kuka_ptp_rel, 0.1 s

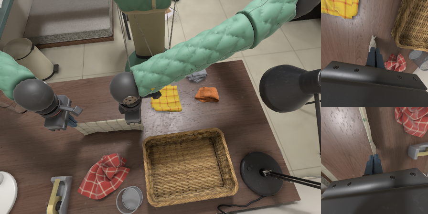R joints 98 55 -105 106 -92 77 -39, 778 -311 145, 7 0 -100, 100 0 7, 2. L joints 99 20 -106 96 93 -75 -15, 779 -63 145, 6 0 -100, 100 0 6, 2. Torso joints 589. Base. Camera 997 16 740, -40 2 -92, 9 100 -1

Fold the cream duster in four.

R: PTP_REL {A1 -0.38, A2 0.96, A3 -0.25, A4 2.01, A5 -2.53, A6 -1.45, A7 1.60}
R: GRIP(0.1)
L: PTP_REL {A1 0.13, A2 0.26, A3 -0.77, A4 2.04, A5 -2.94, A6 1.17, A7 2.50}
L: GRIP(1.4)
